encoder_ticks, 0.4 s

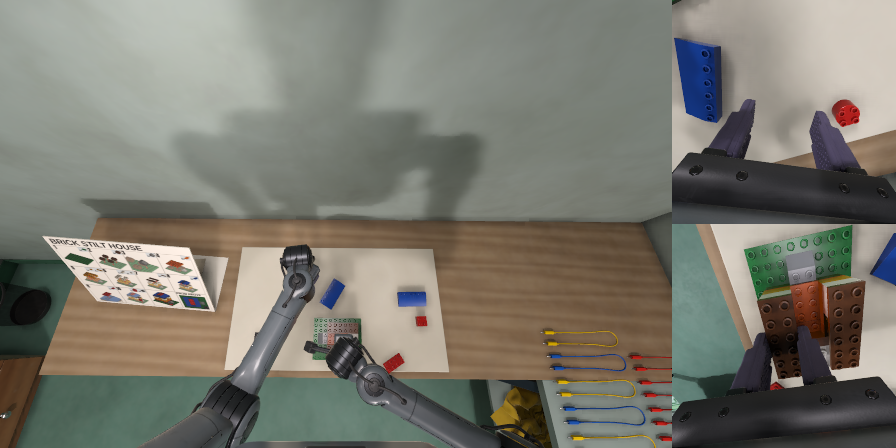R joints -12 19 -61 106 12 -83 142, 160 -20 895, 0 0 -100, 100 -2 0, 31. L joints 0 -5 -23 80 31 -80 -39, 395 101 871, 0 0 -100, 52 85 0, 62. Torso joints 658. Base. Head 0 68. Camera 217 0 1766, 37 0 -93, 0 -100 0
1915,2261,1350,3249,2180,1098,3668,31,2045,1991,1786,2958,2396,1133,1607,62,658,0,0,2048,2047,2822

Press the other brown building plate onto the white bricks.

1912,2257,1356,3231,2179,1115,3663,0,2045,1993,1785,2962,2397,1129,1607,62,657,0,0,2048,2048,2822
